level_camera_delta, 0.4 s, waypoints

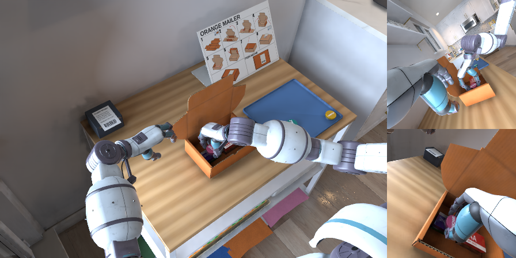R 81 1136 781, 0 100 1, -59 -1 80, 38, tips 21 27 153, 30 85 154, 5 86 155. L -91 992 690, 34 87 36, -61 50 -62, 55, tips 21 -21 153, 30 -95 155, 6 -96 154. Base. Camera 1996, 1 79 61, 100 -1 0

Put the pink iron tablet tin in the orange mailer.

R500498500500500500505t500497500i500503500m500503500 L499500499499500500501t500500500i500499500m500499500 B500500500
